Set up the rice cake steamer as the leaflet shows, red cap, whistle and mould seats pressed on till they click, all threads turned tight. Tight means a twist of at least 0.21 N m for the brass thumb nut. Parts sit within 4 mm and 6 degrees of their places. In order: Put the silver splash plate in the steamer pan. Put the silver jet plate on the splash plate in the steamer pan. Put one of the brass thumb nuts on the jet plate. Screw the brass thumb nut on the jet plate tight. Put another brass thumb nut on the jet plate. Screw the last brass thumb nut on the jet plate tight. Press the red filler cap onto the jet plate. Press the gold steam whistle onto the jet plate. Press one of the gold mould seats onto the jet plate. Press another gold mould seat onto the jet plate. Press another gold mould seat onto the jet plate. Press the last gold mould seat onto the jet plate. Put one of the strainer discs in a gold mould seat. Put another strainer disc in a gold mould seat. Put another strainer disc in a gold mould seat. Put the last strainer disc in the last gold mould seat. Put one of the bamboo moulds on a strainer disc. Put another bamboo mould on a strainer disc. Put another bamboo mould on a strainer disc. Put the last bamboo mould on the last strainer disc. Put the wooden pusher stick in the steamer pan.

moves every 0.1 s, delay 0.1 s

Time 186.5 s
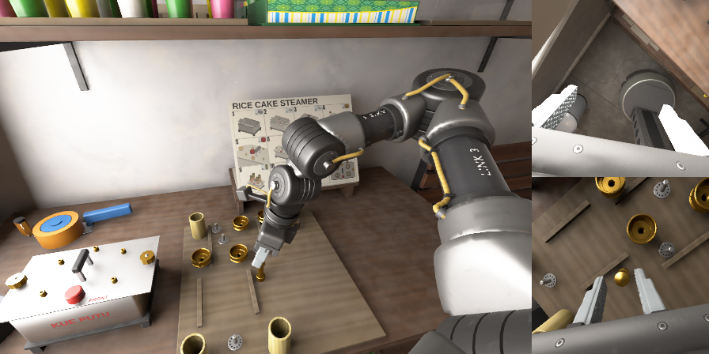C532 R497614345469595506520500598038e575530355 L376568234500600500576500565110e382491171 E466532

R501518499
R501514499
R500508500
R500503500
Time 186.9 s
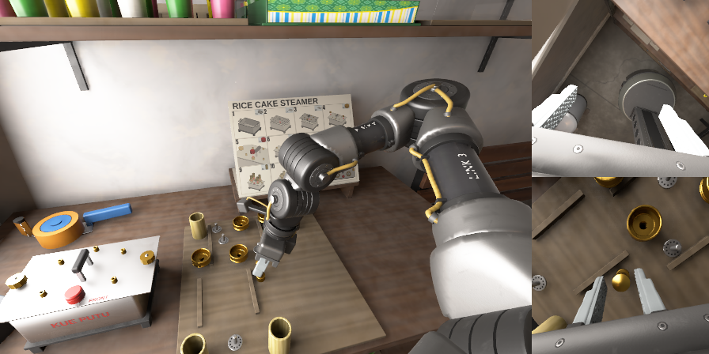C532 R497621345470595507520499598038e573534357 L376568234500600500576500565110e382491171 E466532

hold
R500500500500500500462
hold
hold
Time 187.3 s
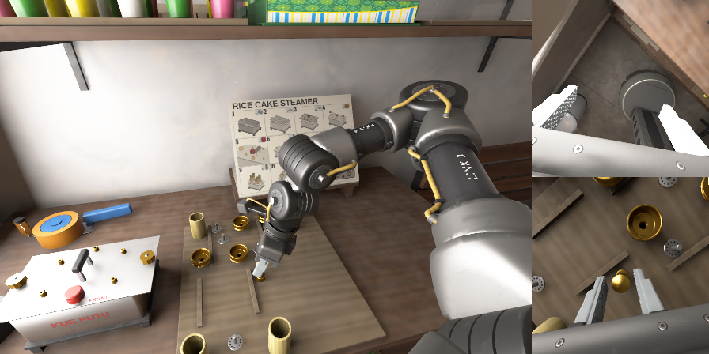C532 R497622345470595507520499598021e573535357 L376568234500600500576500565110e382491171 E466532

hold
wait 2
R499492500
R497483500
R486474499500501500500
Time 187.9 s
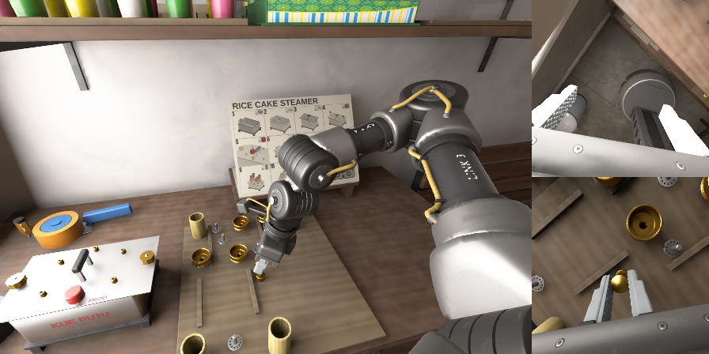C532 R497620345470595507520500598021e573533356 L376568234500600500576500565110e382491171 E466532

R474471499500503500500
R461471499500505500500e461472497
R453472500500506500500e453472495
R450473500500506500500e450475493
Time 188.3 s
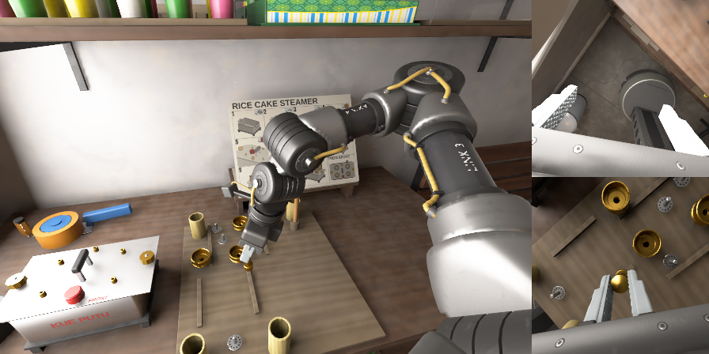C532 R487610344470595508524500597021e564526356 L376568234500600500576500565110e382491171 E466532

R449474499500506500500e453479492
R449474499500506501500e452481489
R450474499501506501500
R450474499501506501500
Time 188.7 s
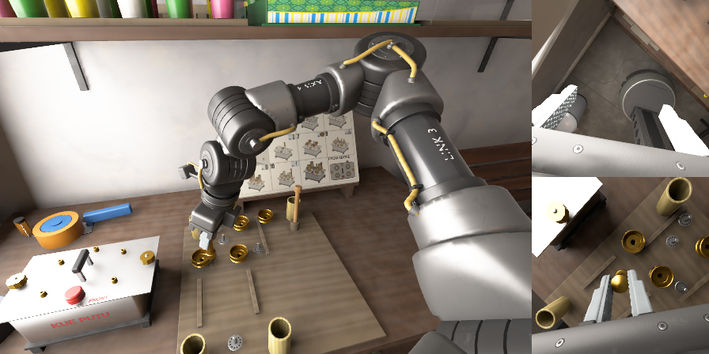C532 R464598344472595510533500594021e539515351 L376568234500600500576500565110e382491171 E466532

R450475499500506500500
R449478500500506500500
R447481500501507500500
R445488499501507501500
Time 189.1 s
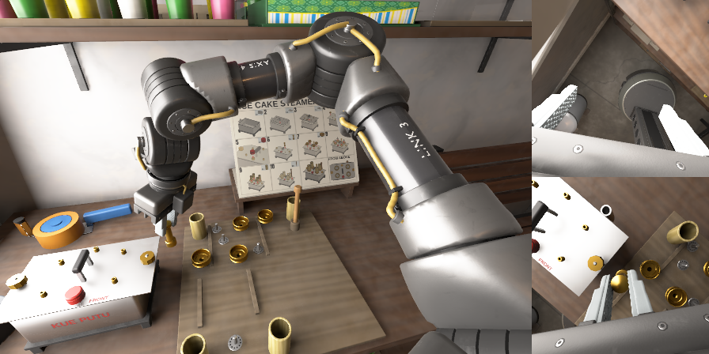C532 R443589344473595513541500591021e519510342 L376568234500600500576500565110e382491171 E466532

R445494499501507501500
R445498500500507500500
R445499500500507500500
R452502500501506501500
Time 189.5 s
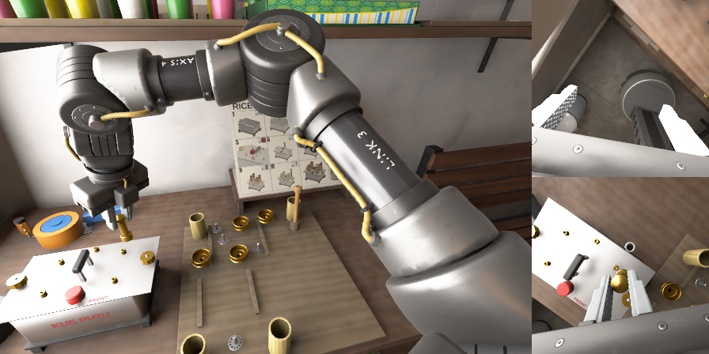C532 R421586343475596515551500586021e497513330 L376568234500600500576500565110e382491171 E466532

R460506500501505501500
R476511501
R488514501
R497510502
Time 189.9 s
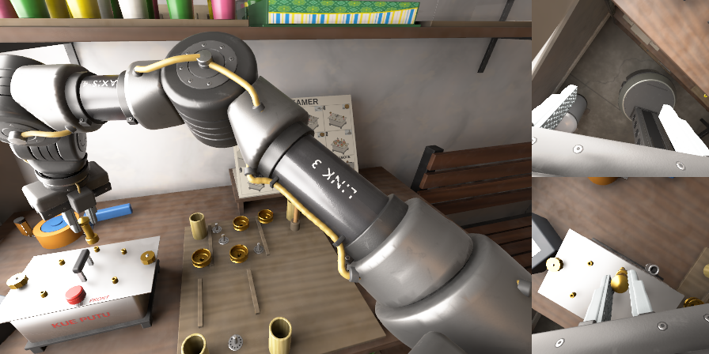C532 R407588343475595517555500583021e486518323 L376568234500600500576500565110e382491171 E466532

hold
hold
hold
R501501501
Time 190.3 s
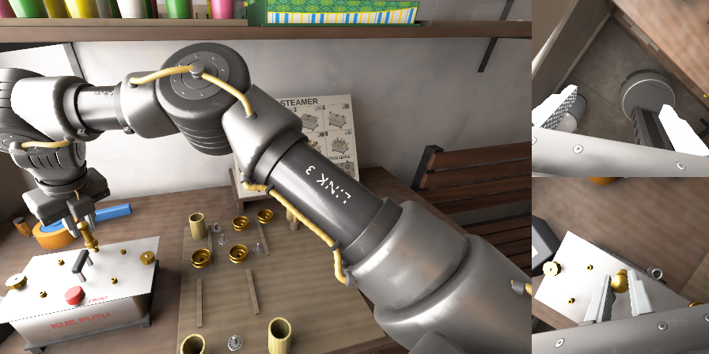C532 R406591343475595517555500583021e485520323 L376568234500600500576500565110e382491171 E466532

R502503502500501501500
R502505501
R501506500
R500507500
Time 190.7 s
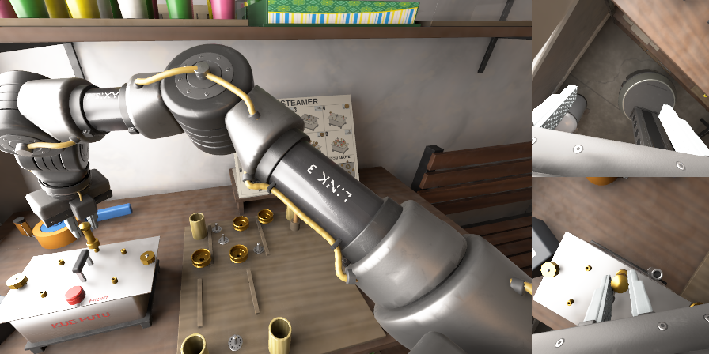C532 R406593344474595517556500583021e486521324 L376568234500600500576500565110e382491171 E466532

R500507500
hold
hold
hold
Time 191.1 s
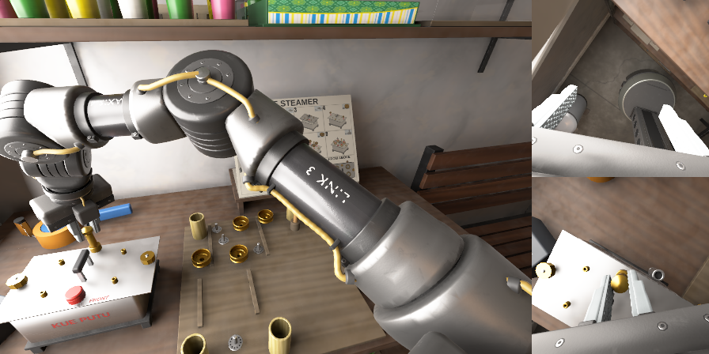C532 R406595344474595517556500583021e486522325 L376568234500600500576500565110e382491171 E466532

hold
R500504500
R500509500
R500511500
R501512500
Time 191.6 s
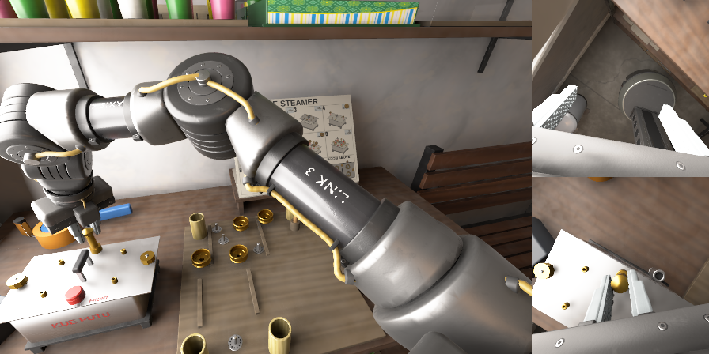C532 R406596344473595518556500583021e486523326 L376568234500600500576500565110e382491171 E466532

hold
R500510500
R500504500
R500498500
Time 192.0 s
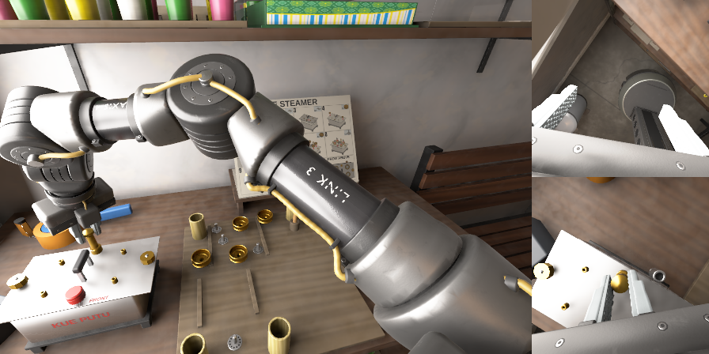C532 R406596344473594518556500583021e486523326 L376568234500600500576500565110e381491171 E466532

R500496500
hold
hold
hold
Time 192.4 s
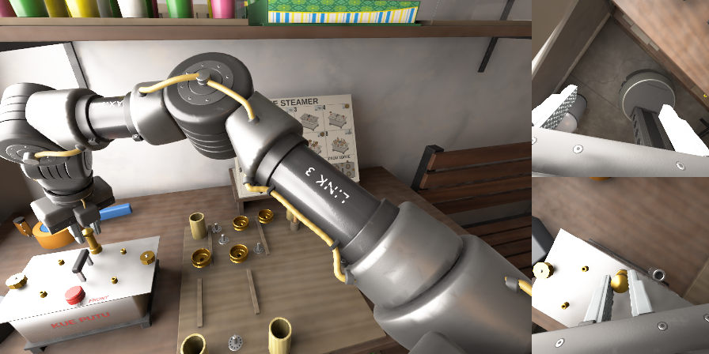C532 R406596344474595517556500583021e486522325 L376568234500600500576500565110e382491171 E466532

hold
R500497500501500500512
hold
R500490500
R502484500
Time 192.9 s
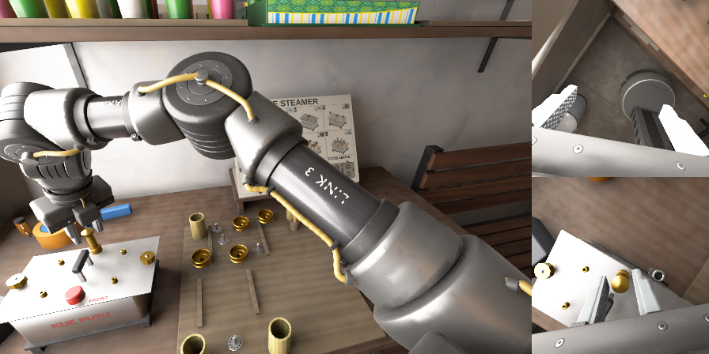C532 R406595344474595518556500583033e485522325 L376568234500600500576500565110e382491171 E466532

R506477503500501500500
R512475507499504500531
R525483513499508499500e519484508
R538494520498512499500
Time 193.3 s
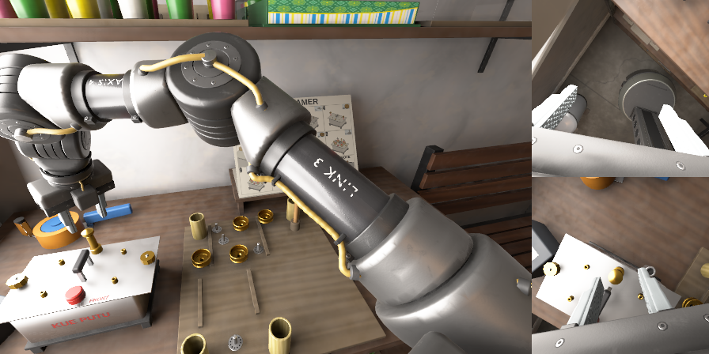C532 R409586346475595518559500581054e488517324 L376568234500600500576500565110e382491171 E466532

R546504526498515499500
R549510528498516499500
R550514528499516498500
R550514527499516498500e535499523
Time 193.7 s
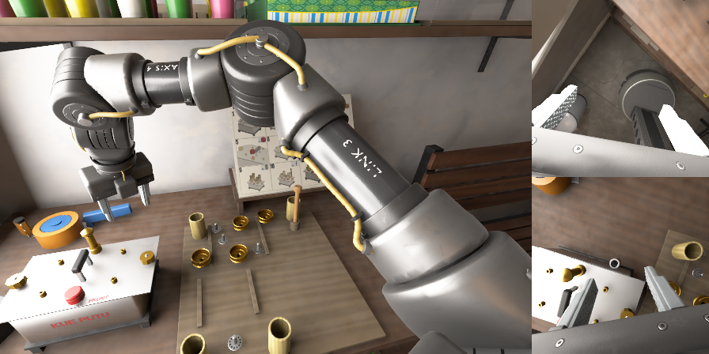C532 R428588356480596521574501567064e500514334 L376568234500600500576500565110e382491171 E466532

R549514526499516499500e534496518
R549514527499516499500e535499518
R549514527500516499500e534504518
R550515527500516499500e534507518
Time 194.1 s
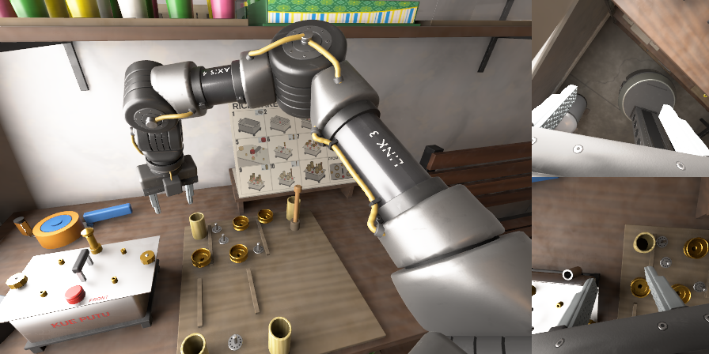C532 R451595369487596524589500546064e519515345 L376568234500600500576500565110e382491171 E466532

R549515527500516499500e534508516
R549514527500516500500e534508515
R549514527501516500500
R550514528501516500500
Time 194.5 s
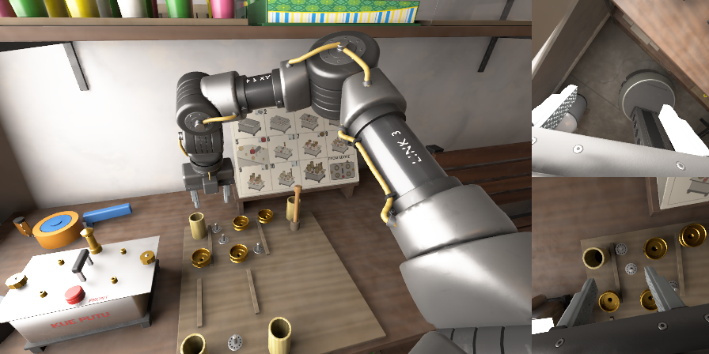C532 R471601380493596527597500524064e533518351 L376568234500600500576500565110e382491171 E466532

R549515527501516499500
R549515527502516500500
R548514526502516500500
R545514525502515500500e528509505
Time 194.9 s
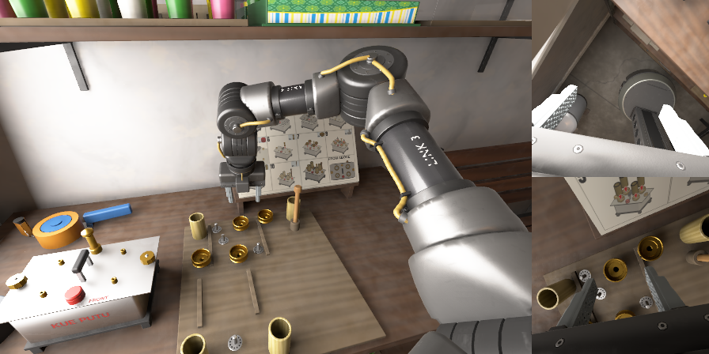C532 R488606390499596529600500504064e544522355 L376568234500600500576500565110e382491171 E466532

R534513519502511500500
R521511512501507500500
R510507505
hold
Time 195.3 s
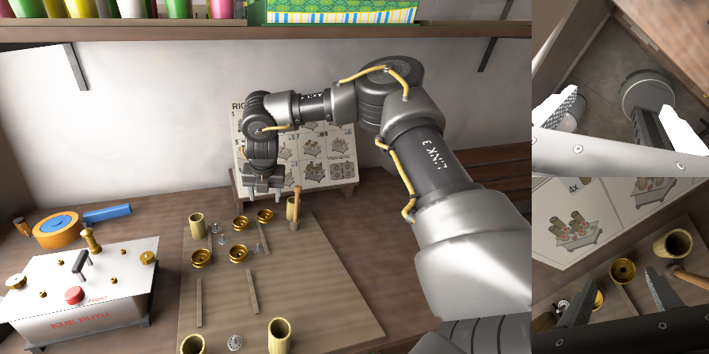C532 R501611397503595530600500490064e552526356 L376568234500600500576500565110e382491171 E466532

R500500500501500500500
hold
hold
R498508501
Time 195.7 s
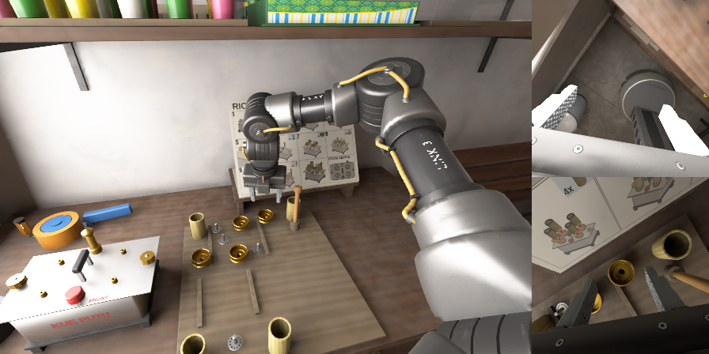C532 R501611397503595531600500490064e553526357 L376568234500600500576500565110e382491171 E466532

R497519501
R498531501
R500537501
R500534500
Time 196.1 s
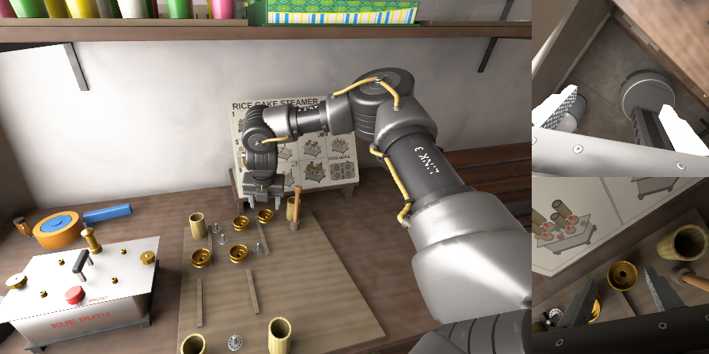C532 R500622397503595531599500490064e551533359 L376568234500600500576500565110e382491171 E466532

R500524500
R500512500500500500500
hold
R500500499
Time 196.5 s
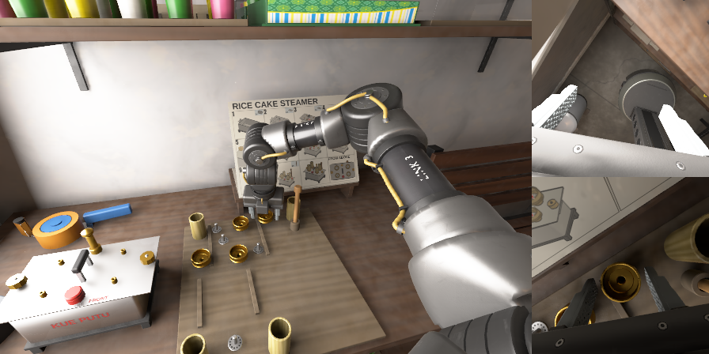C532 R500629397503595531599500490064e550537360 L376568234500600500576500565110e382491171 E466532

R500500499500500500460
R500500500500500500460
R500500500500500500460
R500500500500500500490
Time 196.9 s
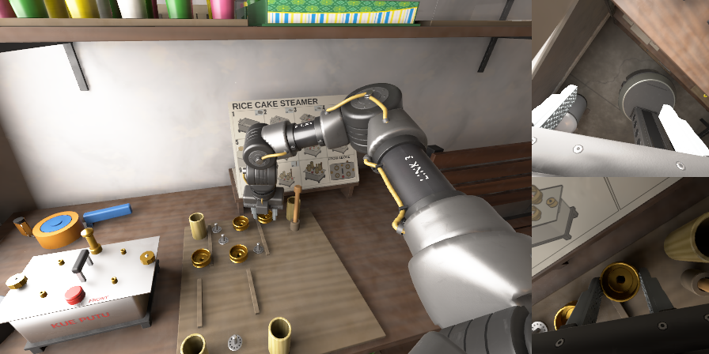C532 R500629397503595531599500490049e550537360 L376568234500600500576500565110e382491171 E466532

R500500500500500500490
R500500500500500500490
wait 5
R500492500
R500482500e501485496
R499466500
R497455498500499500500
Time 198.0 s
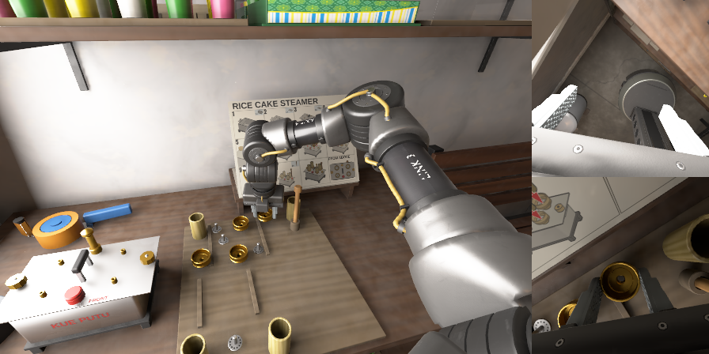C532 R500624397503595531599500490048e551532358 L376568234500600500576500565110e382491171 E466532

R491457494500496500500
R482466490500493500500
R469476483500488500500
R457481477500484500500
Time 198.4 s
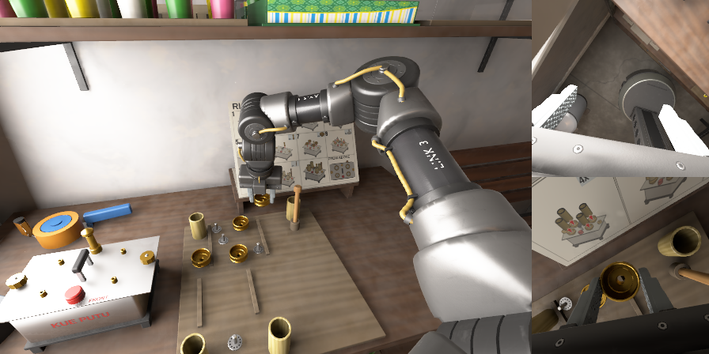C532 R497610395502595531600500495048e550525356 L376568234500600500576500565110e382491171 E466532

R452483473500481500500
R452483473500481500500e471486491
R452483473500481500500e470486489
R452484472500481500500e469488489
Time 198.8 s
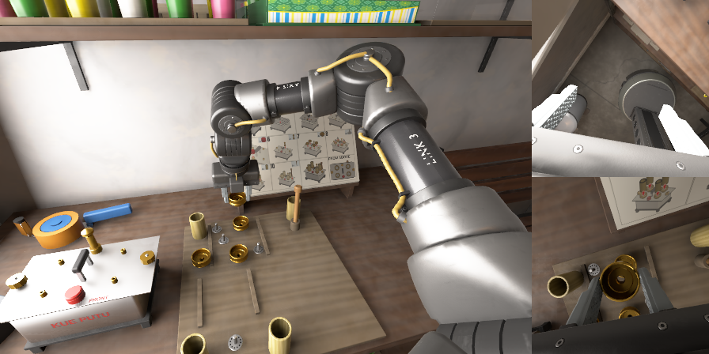C532 R479603385494595531598500520048e540520353 L376568234500600500576500565110e382491171 E466532

R452484472500480500500e470490488
R452484473500481500500e470490487
R451483472500481500500e469491485
R452483473500481500500e469492484
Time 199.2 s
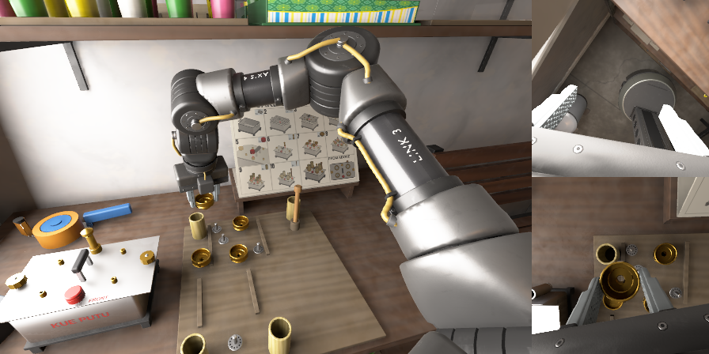C532 R459596374486595528589499546048e527515348 L376568234500600500576500565110e382491171 E466532

R452484472500480501500e468493483
R452484472500480501500e468493481
R452484472500481500500e467494479
R453484472500481500500e465495476
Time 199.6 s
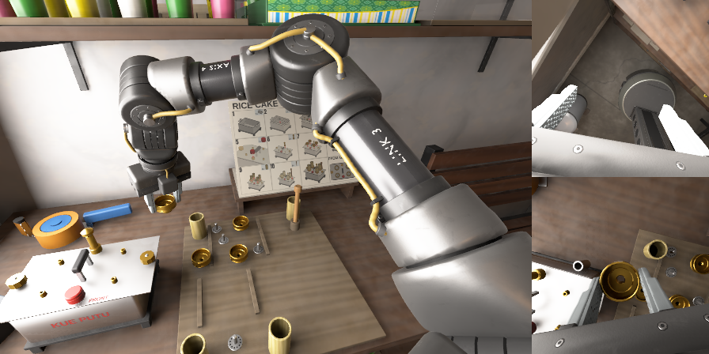C532 R436589361478595522571500571048e510512339 L376568234500600500576500565110e382491171 E466532

R452484472500481500500
R452484472500481501500
R452487472500481501500
R453494472500481501500
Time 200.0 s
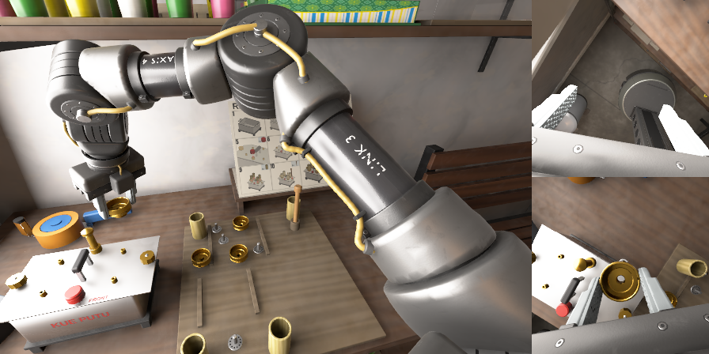C532 R417583349473595515549500587048e495511327 L376568234500600500576500565110e382491171 E466532

R455503473500482500500
R458512475500483500500
R465526479500486500500
R473536484500489501500
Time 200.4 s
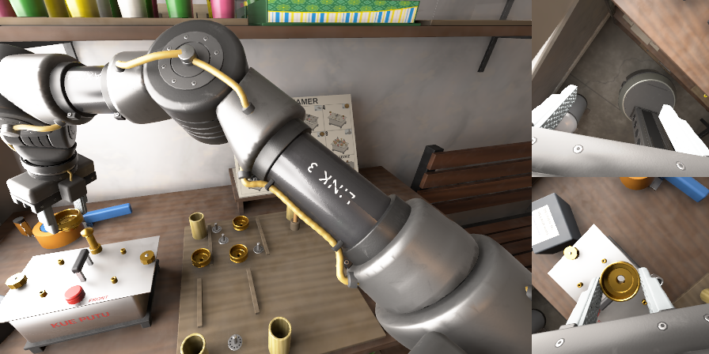C532 R399585339471595508526500597048e480519315 L376568234500600500576500565110e382491171 E466532

R485534491500493501500
R494524497
R499512500
hold
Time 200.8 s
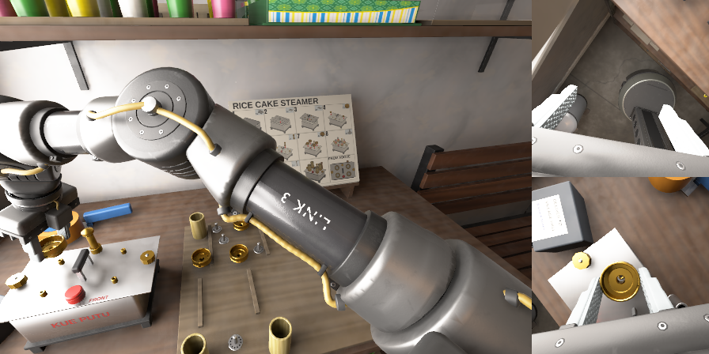C532 R393597335470595505517500599048e477525314 L376568234500600500576500565110e382491171 E466532

hold
hold
R501499500
R502500500
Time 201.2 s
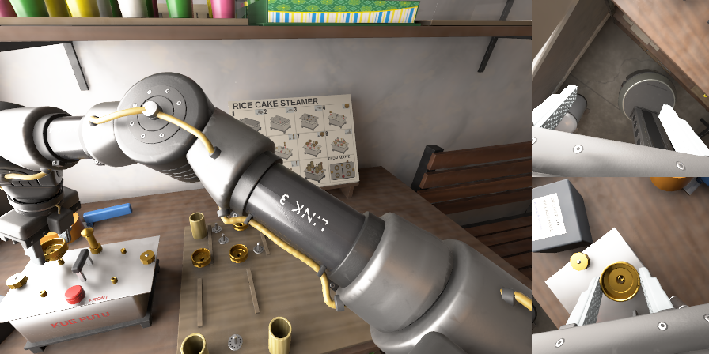C532 R393598335470595505517500598048e477526315 L376568234500600500576500565110e382491171 E466532

R502502499500500501500
R502504498
R502505499
R501507500
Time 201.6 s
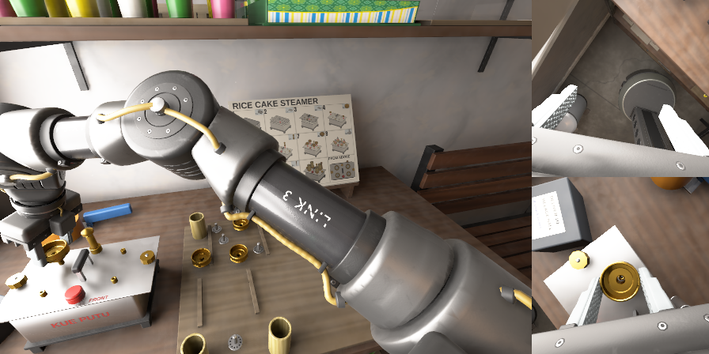C532 R394599335469595505517500598048e478526317 L376568234500600500576500565110e382491171 E466532

R500507500
R500506500
hold
hold
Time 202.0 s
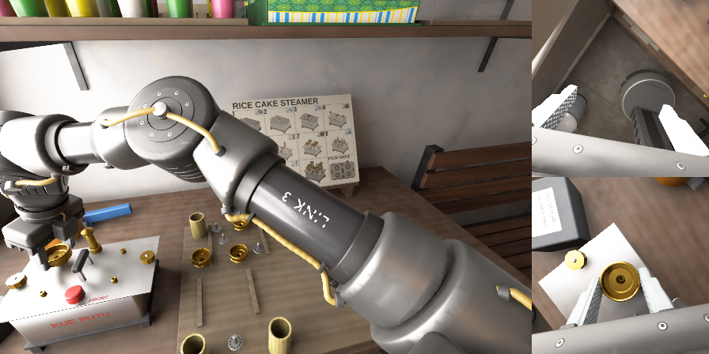C532 R394602335469595505517500598048e478528317 L376568234500600500576500565110e382491171 E466532

hold
hold
R500503499
R500508499
R501511500
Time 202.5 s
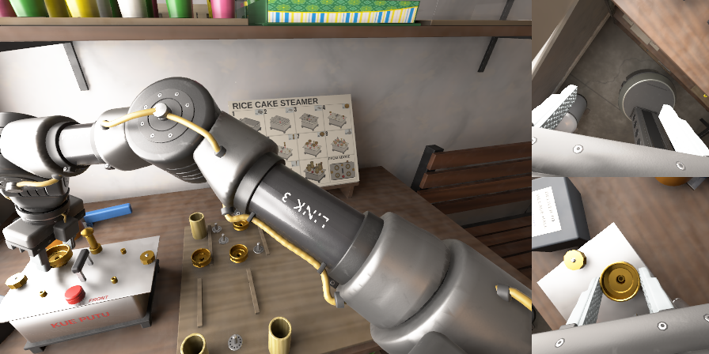C532 R393603335469595505518500598048e477528318 L376568234500600500576500565110e382491171 E466532

R501513500
R501513500500500499500
R500511500
R500503500
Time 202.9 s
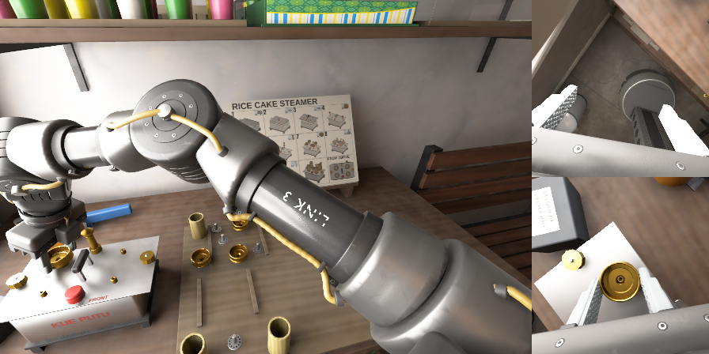C532 R393604335468594506518499598048e477528319 L376568234500600500576500565110e381491171 E466532

R500496500
R500494500
hold
hold
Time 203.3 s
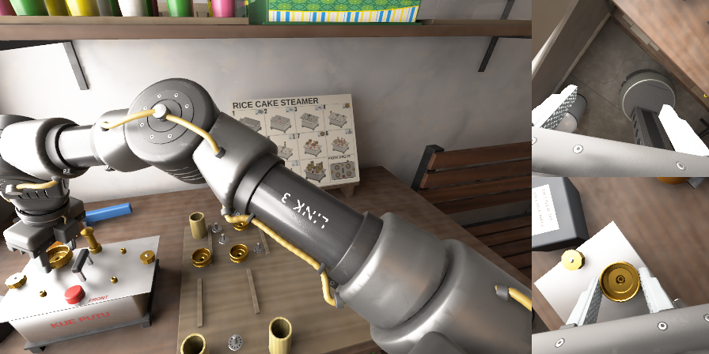C532 R394603334470595506518500598048e478528317 L376568234500600500576500565110e382491171 E466532

hold
hold
R500495500500500501511
hold
R501489500
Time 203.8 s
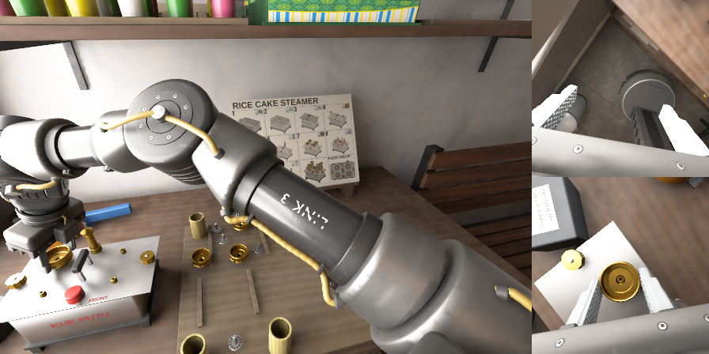C532 R393602335469595506518500598059e477528317 L376568234500600500576500565110e382491171 E466532

R502483500
R506468504500502499500
R514458507499504499504
R525463514498508499500
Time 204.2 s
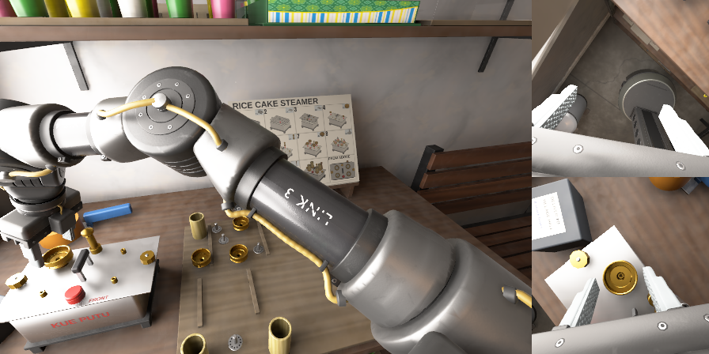C532 R394596335469595506518500598059e478524316 L376568234500600500576500565110e382491171 E466532

R536479521497512498500
R545494527497515497500
R550503531497517497500
R551508532497518497500
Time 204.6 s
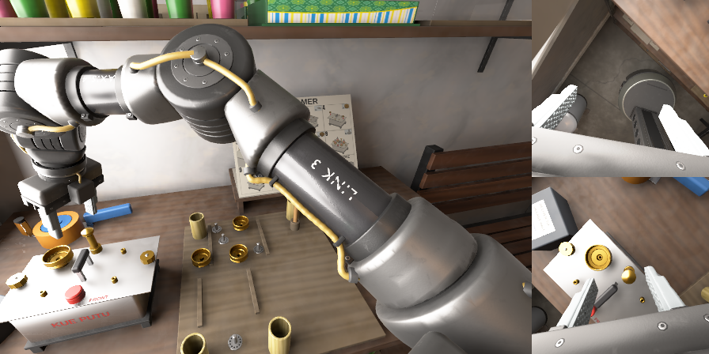C532 R410585345473596508536502593063e493514327 L376568234500600500576500565110e382491171 E466532

R551512531497518497500
R551515531497517497500e536501528
R550518530498517497500
R550519530498517497500
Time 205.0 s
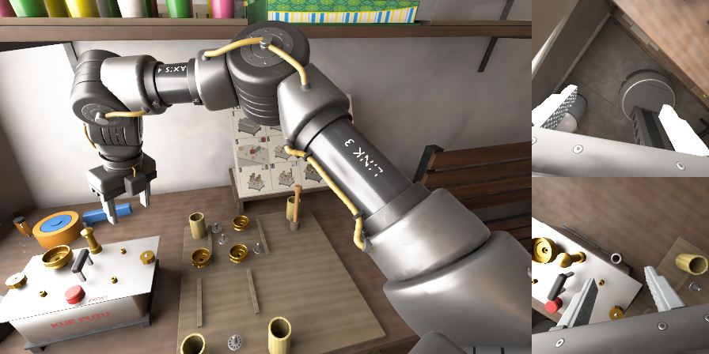C532 R428590356478597510556504583063e504515337 L376568234500600500576500565110e382491171 E466532

R550520530498517497500
R550519530499517497500
R550519530499517498500
R549519530500517498500
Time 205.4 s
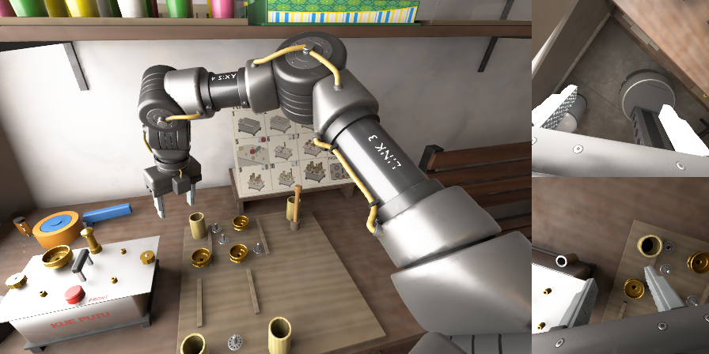C532 R449598368485598512574503567063e519518347 L376568234500600500576500565110e382491171 E466532

R550520530500518498500e532509514
R550520530500518498500
R547520529500517498500
R539526524500513498500
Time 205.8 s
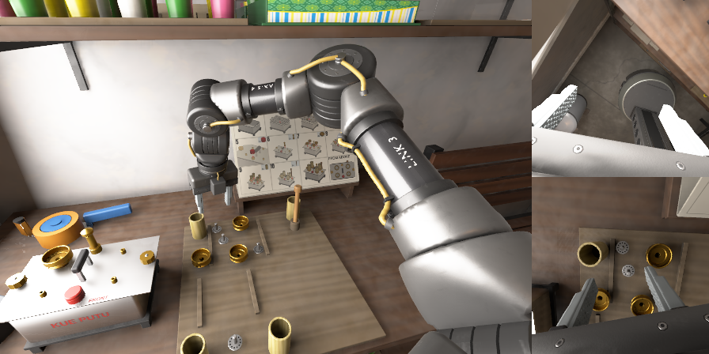C532 R469606381490598515589502546063e533522353 L376568234500600500576500565110e382491171 E466532

R530532518500510499500
R517531510500506500500
R508524505501503500500
R502513501
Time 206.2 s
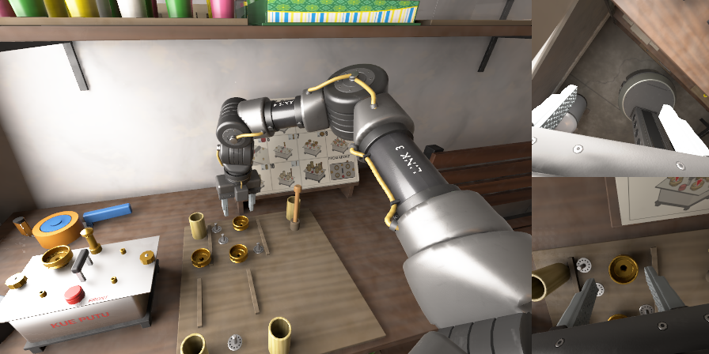C532 R481617388494599516595501532063e540530357 L376568234500600500576500565110e382491171 E466532

hold
R500500500500500500500
hold
hold
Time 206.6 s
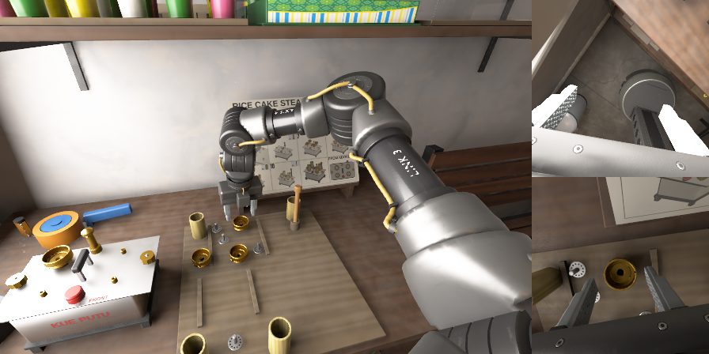C532 R482621389494598517595500531063e540532358 L376568234500600500576500565110e382491171 E466532

hold
R498507500
R498515500
R499521500
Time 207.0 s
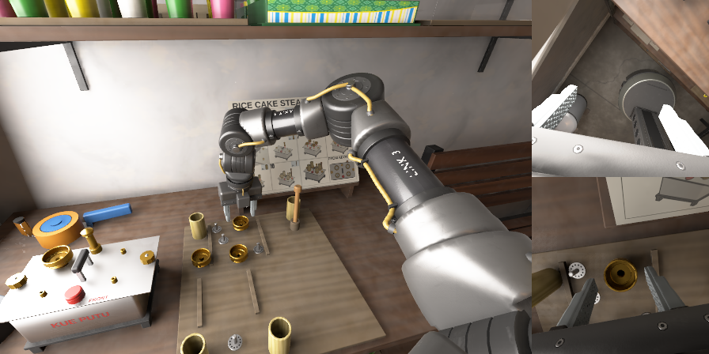C532 R482624389494598517595500531063e539534358 L376568234500600500576500565110e382491171 E466532

R500519500
R500512499
hold
R500500500
